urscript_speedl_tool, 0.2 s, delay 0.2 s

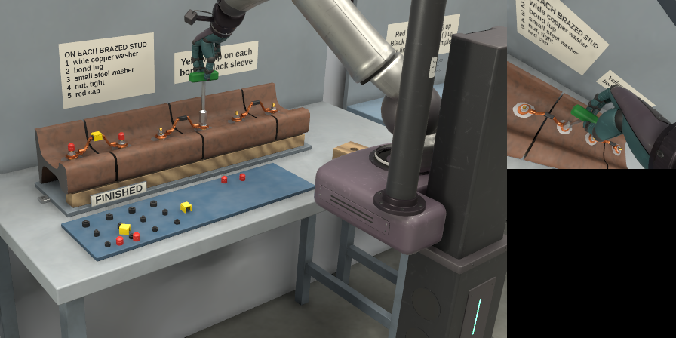R -105 499 1683, 0 100 0, -54 0 84, 14, tips 15 33 124, 23 62 125, 6 62 125, -10 43 56, -22 42 51. Base. Camera 1539, 2 41 91, 100 -4 0

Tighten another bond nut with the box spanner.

speedl(in_tool([0.001, 0.000, -0.002, 0.00, -0.01, 0.54]), a=5)
rq_move(255)
set_thumb([-0.005, 0.005, -0.001])
set_index([-0.001, -0.006, -0.004])
set_middle([0.000, 0.000, 0.000])
set_ring([0.000, 0.000, 0.000])
set_little([0.000, 0.000, 0.000])
set_base([0.000, 0.000, 0.00])
